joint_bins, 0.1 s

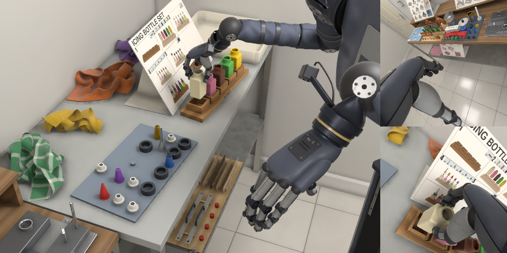R joints -41 28 48 116 26 -66 35, 240 -605 147, 0 0 -100, 57 -82 0, 38, tips 15 18 124, 24 72 125, 6 71 125, -10 42 56, -22 42 51. L joints 79 53 -58 124 63 -97 61, 497 201 437, 0 0 -100, -100 0 0, 96, tips 15 12 123, 21 -106 124, 4 -106 125, -13 -107 122, -28 -104 102. Torso joints 888. Camera 856 610 997, -34 -71 -62, -90 44 0

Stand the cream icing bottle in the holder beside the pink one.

128 128 128 128 128 128 128 63 128 128 128 128 128 128 128 128 128 128 128 128 128 128 128 128 128 128 128 128 128 128 255 128 128 128 128 128 128 128 128 128 128 128 128 128 128 128 128
